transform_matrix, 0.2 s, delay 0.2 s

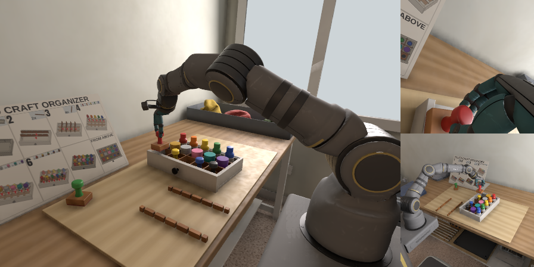R 653 -166 144, 0 0 -100, 80 -60 -1, 22, tips 13 22 104, 18 57 105, 3 57 104. Base. Camera 117 444 421, 48 -81 -32, -85 -52 4
matrix: 0.602 0.798 -0.005 0.653 0.798 -0.602 0.005 -0.166 0.001 -0.007 -1.000 0.144; gripper: 0.022; thumb: 0.013 0.022 0.104; index: 0.018 0.057 0.105; middle: 0.003 0.057 0.104
base: 0.000 0.000 0.000

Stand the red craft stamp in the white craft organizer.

matrix: 0.643 0.766 -0.005 0.656 0.766 -0.643 0.005 -0.196 0.001 -0.007 -1.000 0.129; gripper: 0.008; thumb: 0.015 0.038 0.100; index: 0.017 0.045 0.101; middle: 0.003 0.053 0.103
